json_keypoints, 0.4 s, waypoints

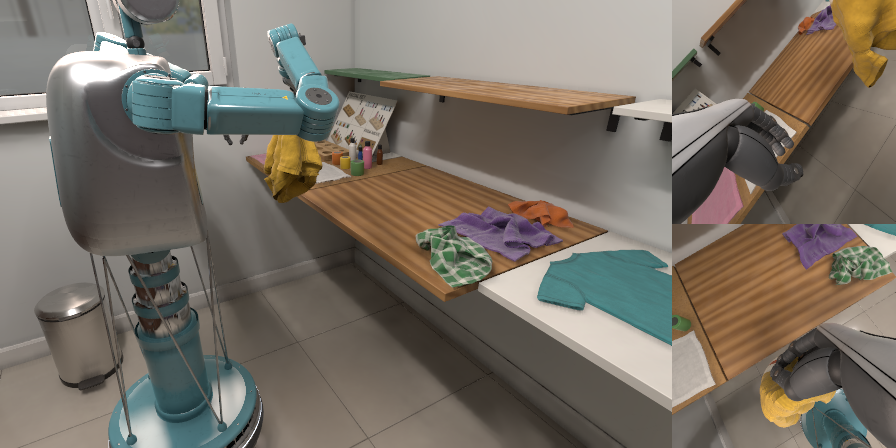R 470 39 1123, 4 76 -64, 46 -59 -67, 0, tips 24 52 118, 23 59 124, 5 36 97. L 369 369 984, 2 -5 -100, -94 33 -3, 23, tips 15 -28 124, 21 -67 126, 4 -66 125. Base. Camera -50 -1113 1328, 44 80 -41, 87 -49 -2
{"right": {"points": [465.6, -52.9, 1200.7, 465.5, 44.7, 1130.1, 474.6, 32.9, 1116.7], "thumb": [24.5, 52.5, 117.8], "index": [23.2, 58.7, 124.3], "middle": [5.2, 36.4, 97.0]}, "left": {"points": [366.7, 375.7, 1104.0, 348.4, 376.5, 983.5, 389.3, 362.1, 985.0], "thumb": [15.3, -28.0, 123.9], "index": [21.1, -66.6, 125.6], "middle": [4.3, -66.1, 124.8]}, "base": [0.0, 0.0, 0.000]}

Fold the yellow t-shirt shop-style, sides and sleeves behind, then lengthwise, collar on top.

{"right": {"points": [467.9, -53.3, 1199.7, 467.2, 44.1, 1128.9, 476.4, 32.4, 1115.5], "thumb": [21.3, 66.1, 109.9], "index": [20.3, 40.8, 116.2], "middle": [5.2, 33.9, 94.6]}, "left": {"points": [368.6, 375.2, 1103.6, 349.8, 375.8, 983.1, 390.5, 361.5, 984.4], "thumb": [15.4, -27.7, 124.0], "index": [21.0, -66.5, 125.6], "middle": [4.3, -66.3, 124.9]}, "base": [111.1, 1.9, -0.002]}
